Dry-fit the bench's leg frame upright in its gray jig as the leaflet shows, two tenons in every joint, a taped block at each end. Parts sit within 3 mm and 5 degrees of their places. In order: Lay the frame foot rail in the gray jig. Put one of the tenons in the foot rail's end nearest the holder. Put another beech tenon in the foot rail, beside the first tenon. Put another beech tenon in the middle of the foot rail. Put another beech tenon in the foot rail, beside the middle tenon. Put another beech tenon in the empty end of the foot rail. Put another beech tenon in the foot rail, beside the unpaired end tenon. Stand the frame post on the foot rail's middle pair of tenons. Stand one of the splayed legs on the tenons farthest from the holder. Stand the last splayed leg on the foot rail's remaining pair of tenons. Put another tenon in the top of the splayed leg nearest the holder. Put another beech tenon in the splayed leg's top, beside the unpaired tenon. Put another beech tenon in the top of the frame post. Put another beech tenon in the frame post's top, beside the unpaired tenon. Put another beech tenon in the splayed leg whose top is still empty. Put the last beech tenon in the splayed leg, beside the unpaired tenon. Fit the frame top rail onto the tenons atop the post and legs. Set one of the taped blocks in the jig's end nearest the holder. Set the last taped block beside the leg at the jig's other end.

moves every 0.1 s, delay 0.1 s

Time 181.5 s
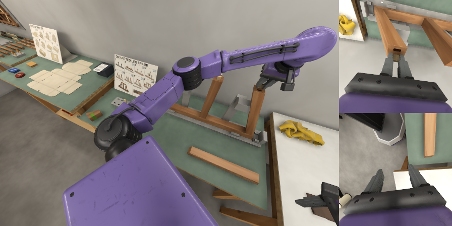C554 R604617237477597488538520590068e607555161 L603585353515593533409500542018e515558336 E552554

hold
hold
hold
L500500500500500500515
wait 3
L500499500
L500491500
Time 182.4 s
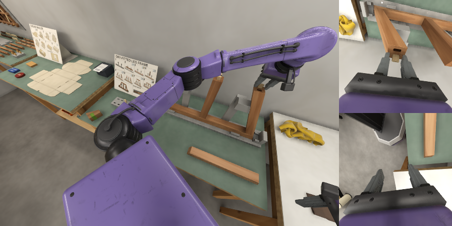C554 R604617237477597488538520590068e607555161 L603585353515593533409499542033e515558336 E552554

L499480500
L490472499
L478470498
L457477498499500499500e462493529
L436488499e442498541
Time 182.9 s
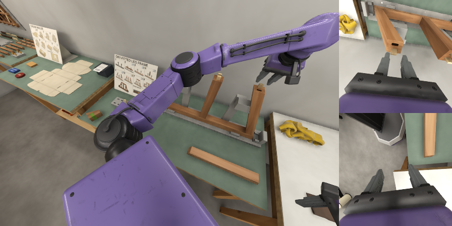C554 R603617237477597488538520590068e607555161 L600578353515593533409500543033e513554336 E552554

L420499503498500499500e428503546
L412508506e417509543
L410515508498500500500e416512535
L411520510e413517527
L412523513498500501500e412519518
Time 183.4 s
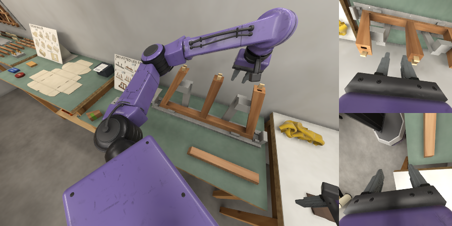C554 R604617237477597488538520590068e607555160 L570578354518593532410502543033e487555352 E552554

L413525516498500501500e412521509
L413527518e411522500
L414528519498500501500e409524491
L415529521
L416531522
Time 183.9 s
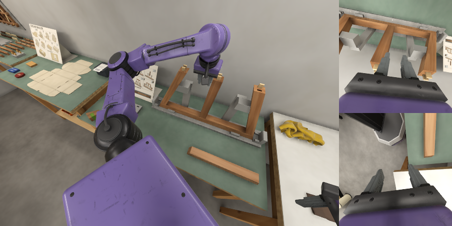C554 R604617237477597488538520590068e607555160 L537587360518594530410504543033e453564355 E552554

L417532523499499501500
L418533524
L419533526
L419534527
L420535528
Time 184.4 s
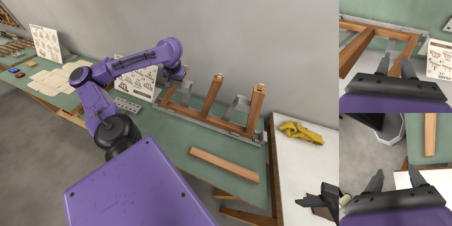C554 R604617237477597488538520590068e607555161 L506600370518594529410504543033e419570340 E552554

L421536528
L423537528
L423538529
L424540530
L424541530501499501500
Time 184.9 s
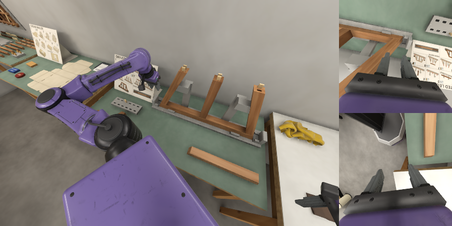C554 R604617237477597488538520590068e607555161 L476614381518594529410504543033e401576317 E552554

L425542531
L426543531
L427544532
L427545532501499501500e500521488
L429546532
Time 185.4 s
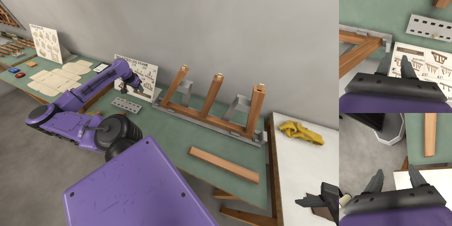C554 R604617237477597488538520590068e607555161 L447631393517594529409503542033e396582304 E552554

L430548531502499501500
L432551531
L433553531502499502500e509520513
L438554529502499502500e511519517
L445554526502499502500e513519520
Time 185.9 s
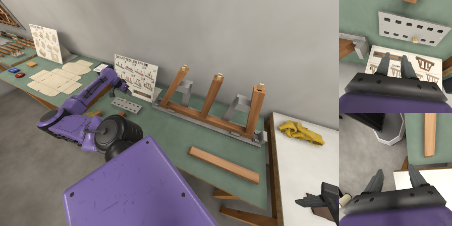C554 R604617237477597488538520590068e607555161 L420650405516594531409502541033e398590305 E552554

L459549520e513517519
L474542513e512515515
L487529507
hold
hold
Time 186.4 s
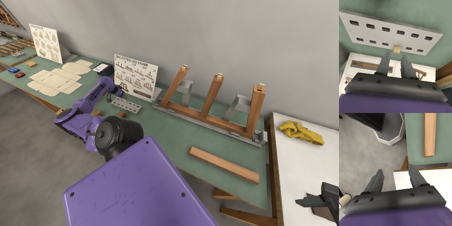C554 R604617237477597488538520590068e607555160 L407668411515594532409501541033e403597311 E552554

hold
hold
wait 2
L500507501
L500514501
L500520500
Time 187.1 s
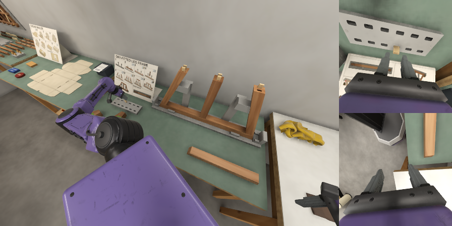C554 R604617237477597488538520590068e607555161 L407669411515594532409500541033e403597312 E552554

L500521500
L500516500501500501500
L500509500501499501467
hold
L500501500500500500500
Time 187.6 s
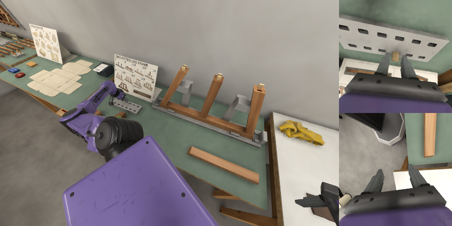C554 R604617237477597488538520590068e607555160 L406676411514593533409500541028e405599313 E552554

hold
L500498500
L500487500e497498496
L501473499e494494493
L507460494499499499500e490488489
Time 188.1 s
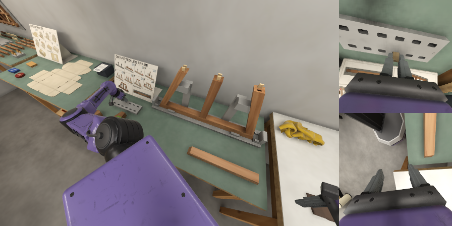C554 R604617237477597488538520590068e607555161 L407675411514594533409500541018e404599313 E552554

L517452487497499499500e487482485
L534449476494499498500e485478482
L549449468492498498500e485477480
L562450461491498497500e487476483
L568453458491498498500e489476485
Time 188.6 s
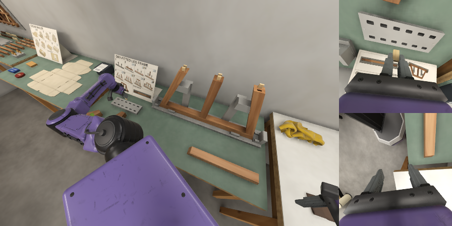C554 R604617237477597488538520590068e607555161 L415658406515594529408502539018e400592307 E552554

L572454457492499497500e492476491
L573456458492499498500e495478498
L575456459493499497500
L576457460493499498500
L577458461494499498500
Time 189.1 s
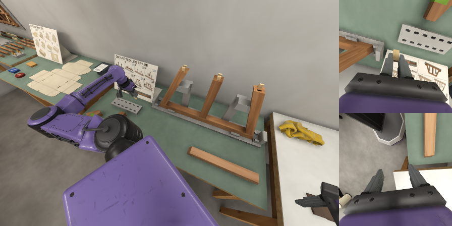C554 R604617237477597488538520590068e607555161 L441639391517596521407508536018e396584303 E552554

L577458462494499498500
L578458464
L578458465496500498500e516485539
L579459466496500499500
L579459467
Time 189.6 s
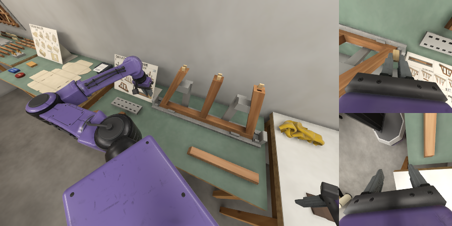C554 R604617237477597488538520590068e607555161 L471623377518597515407512534018e399575313 E552554

L580459468
L580459469498500499500
L580459470
L580460471
L581460472500500499500
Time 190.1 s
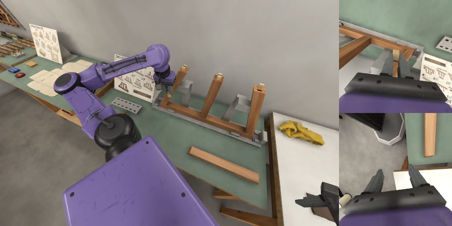C554 R604617237477597488538520590068e607555161 L501607365519597512407514533018e413571334 E552554

L582460474501501500500
L582460475502501500500
L583461477503501500500
L583462478504501500500
L584463479504501500500e594474509
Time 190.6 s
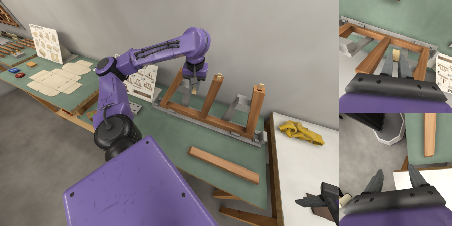C554 R604617237477597488538520590068e607555161 L533592355518598512407513534018e444566354 E552554

L584464481505501500500e593474499
L585465483506501501500e591475489
L587467486507502501500
L587471488508502501500
L586476492509503501500e586481460
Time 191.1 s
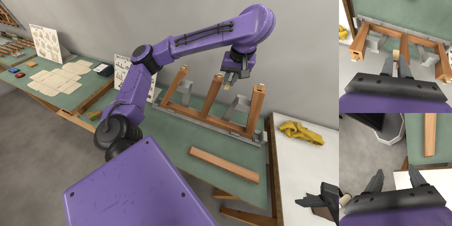C554 R604617237477597488538520590068e607555161 L566578349516597518407509536018e481556354 E552554

L582483496510503501500e580488454
L571495501510503502500e569498454
L557508504510503502500
L537518505
L520522505505501500500
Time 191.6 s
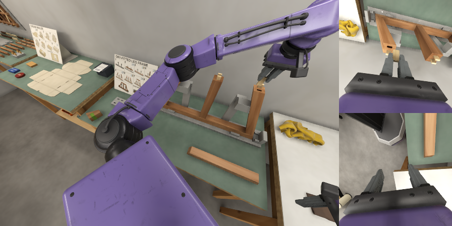C554 R604617237477597488538520590068e607555161 L596572347513595528408501540018e511551337 E552554

L508518504
hold
hold
hold
hold
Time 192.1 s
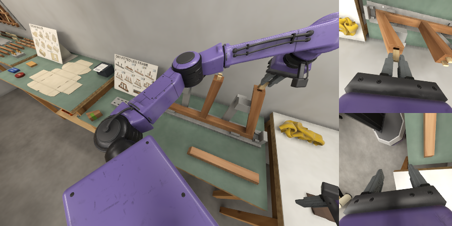C554 R604617237477597488538520590068e607555160 L601578348514594532409499541018e515554335 E552554

hold
L499500501
hold
hold
hold
L500500500
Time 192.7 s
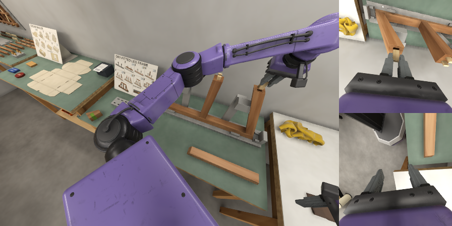C554 R604617237477597488538520590068e607555161 L601578348514594532409499541018e514554335 E552554

L500501501501501499500
L500503501501502498500
L500505501
L499507501
L500508500
L500508500
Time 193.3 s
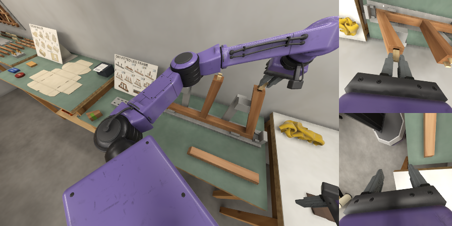C554 R604617237477597488538520590068e607555161 L601579348516593533409500542018e513555336 E552554

L500508500e501506502
L500508500e501507502
L500508500
L500508500
L499508500
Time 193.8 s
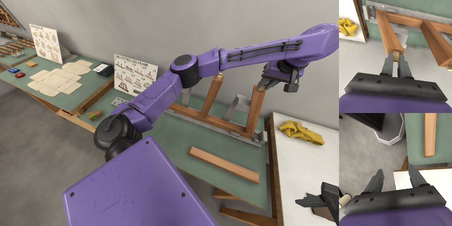C554 R604617237477597488538520590068e607555161 L601583348516593532410500543018e513557337 E552554

L499507500
L499507500
L500506500
hold
hold
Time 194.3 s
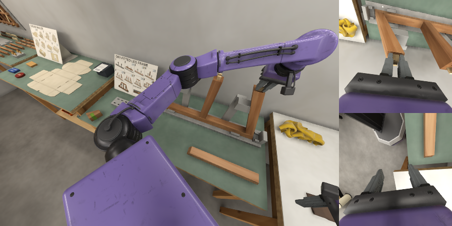C554 R604617237477597488538520590068e607555161 L601585348516593533409501543018e512558338 E552554

hold
L500502500500500500515
hold
hold
hold
L500497500
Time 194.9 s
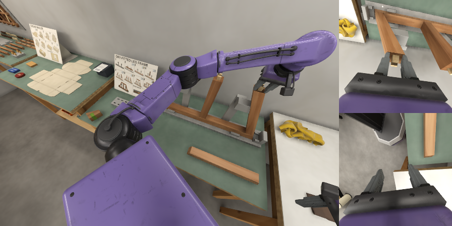C554 R604617237477597488538520590068e607555161 L601586348516593533409501542033e512559338 E552554

L500485500
R499502502 L498474500
R496510508500500498500 L490470500e496487500
R492521517500501497500 L479475500499501501500
R484536532501501494500 L463487501498501501500
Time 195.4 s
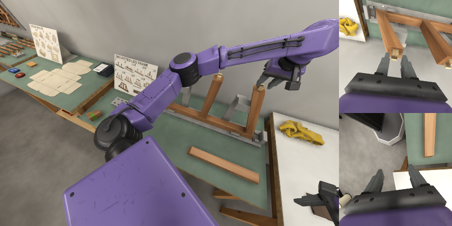C554 R603619238478597488538520590068e607555162 L600579348516593533410501543033e512555338 E552554

R478548545501501493503 L450497503497501501500
R472556555502501491500 L441503504496501502500e449502533
R469559560503501491500 L437504505e446502530
R467559563505500491500 L437502504497500503500e447501525
R465558565506499492500 L439501502497500503500e448499520
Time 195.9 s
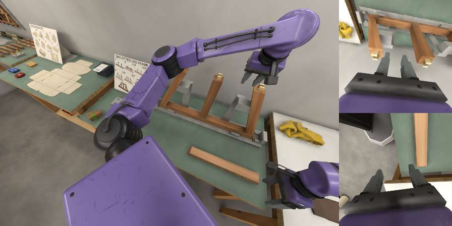C554 R595637256488599489541515590071e613558179 L581578349516594529410501544033e497555347 E552554

R464555567507499492500 L442501500e450499516
R464554567507499493500 L446504499498500503500e454500512
R465553565508499493500 L453508498499500503500e460502509
R469552558507499494500 L462511497499500503500
R478548542506499496500 L475510496499500503500
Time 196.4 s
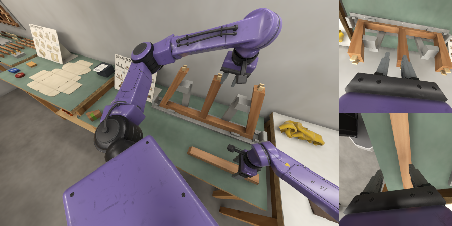C554 R582659281497600496541505591071e611569209 L560579349513595527410500544033e478555354 E552554

R487541525 L486507497
R494528512 L494504497
hold
hold
hold
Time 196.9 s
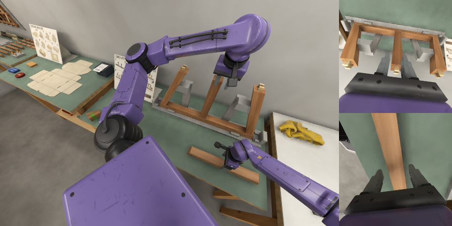C554 R577672290500600499540501591071e606578221 L555581348511596527410498544033e472556355 E552554

hold
hold
hold
R500509499
R500518499
R500527499
